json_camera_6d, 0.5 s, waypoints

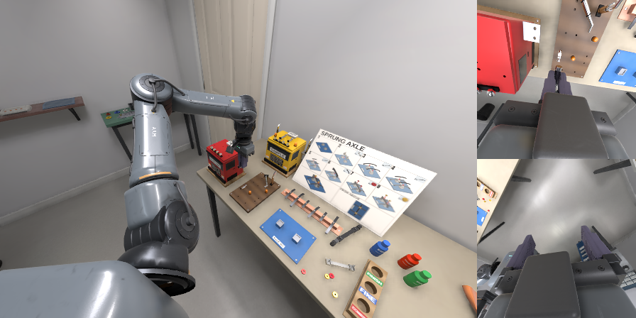R 291 315 -307, 0 77 63, 9 63 -77, 94. L 21 23 759, 1 77 63, 65 48 -59, 10. Base. Head 85 39. Camera 678, 0 -77 -63
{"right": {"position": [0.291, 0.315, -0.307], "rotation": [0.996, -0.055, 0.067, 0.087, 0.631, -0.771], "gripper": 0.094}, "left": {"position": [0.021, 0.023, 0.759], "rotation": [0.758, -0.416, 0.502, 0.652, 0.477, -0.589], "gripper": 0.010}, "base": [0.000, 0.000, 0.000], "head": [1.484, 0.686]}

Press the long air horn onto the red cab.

{"right": {"position": [0.291, 0.315, -0.307], "rotation": [0.996, -0.055, 0.067, 0.087, 0.631, -0.771], "gripper": 0.094}, "left": {"position": [-0.062, -0.078, 0.807], "rotation": [0.758, -0.415, 0.503, 0.652, 0.480, -0.587], "gripper": 0.000}, "base": [0.000, 0.000, 0.000], "head": [1.484, 0.686]}
